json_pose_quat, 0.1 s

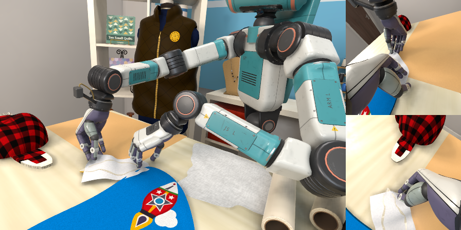R 618 197 808, -25 53 -81, 69 -49 -53, 0, tips 15 42 123, 22 53 121, 4 49 124, -13 48 120, -28 50 106. L 465 194 799, 0 -25 -97, -100 0 0, 22, tips 15 -29 122, 21 -66 123, 4 -66 123, -12 -66 119, -27 -69 108. Camera 481 741 1122, -15 -93 -32, -99 14 6
{"right": {"position": [0.618, 0.197, 0.808], "rotation": [0.308, -0.863, -0.402, 0.000], "gripper": 0.000, "thumb": [0.015, 0.042, 0.123], "index": [0.022, 0.053, 0.121], "middle": [0.004, 0.049, 0.124], "ring": [-0.013, 0.048, 0.120], "little": [-0.028, 0.050, 0.106]}, "left": {"position": [0.465, 0.194, 0.799], "rotation": [0.090, 0.702, -0.701, 0.090], "gripper": 0.022, "thumb": [0.015, -0.029, 0.122], "index": [0.021, -0.066, 0.123], "middle": [0.004, -0.066, 0.123], "ring": [-0.012, -0.066, 0.119], "little": [-0.027, -0.069, 0.108]}}

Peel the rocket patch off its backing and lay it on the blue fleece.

{"right": {"thumb": [0.022, 0.084, 0.094], "index": [0.020, 0.031, 0.110], "middle": [0.006, 0.035, 0.115], "little": [-0.028, 0.051, 0.106]}, "left": {"position": [0.465, 0.194, 0.797], "rotation": [0.092, 0.702, -0.701, 0.090], "gripper": 0.023, "middle": [0.003, -0.067, 0.123], "ring": [-0.013, -0.067, 0.119]}}
